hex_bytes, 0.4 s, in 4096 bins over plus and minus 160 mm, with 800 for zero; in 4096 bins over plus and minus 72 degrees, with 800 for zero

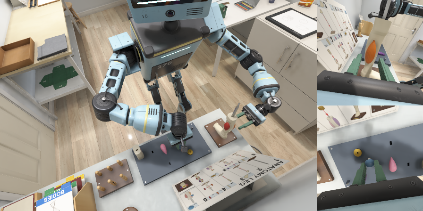R 26 821 313, 4 100 -9, -92 0 -40, 23. L 324 795 411, -91 12 -40, -41 -1 91, 45. Base. Camera 907, -9 82 57, 99 11 0

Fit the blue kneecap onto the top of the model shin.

6ED51C6748029CF7FEFFF82A8D66AE8D37146F8979800800800
